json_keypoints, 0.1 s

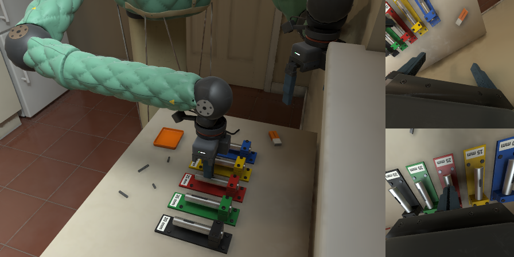R 862 -241 853, 0 0 -100, -70 71 0, 4. L 887 1 1026, 0 0 -100, 0 100 0, 110. Camera 1365 -520 1404, -73 34 -59, 43 90 0
{"right": {"points": [862.4, -241.4, 973.5, 870.2, -249.6, 853.4, 853.7, -232.9, 853.5]}, "left": {"points": [887.4, 0.8, 1146.1, 887.2, 66.1, 1026.3, 887.2, -63.9, 1025.9]}}

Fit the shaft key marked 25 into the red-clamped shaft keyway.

{"right": {"points": [863.0, -241.0, 971.6, 869.6, -247.9, 851.6, 855.4, -233.9, 851.6]}, "left": {"points": [887.4, 0.8, 1146.3, 887.2, 66.2, 1026.5, 887.2, -63.8, 1026.1]}}
